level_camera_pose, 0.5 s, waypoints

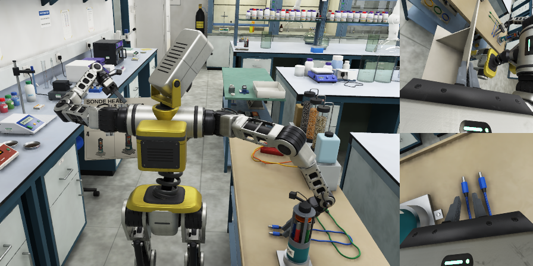R 355 859 1074, -57 82 9, 16 0 99, 27. L -369 508 1618, 69 67 -28, 12 -48 -87, 3. Base. Camera 886, 1 38 92, 100 -2 0
R589715519443582509516500599027 L408627654569567472512452413003 B500500500

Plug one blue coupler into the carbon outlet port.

R582717520443581511518500598027 L408627654569567472512451413000
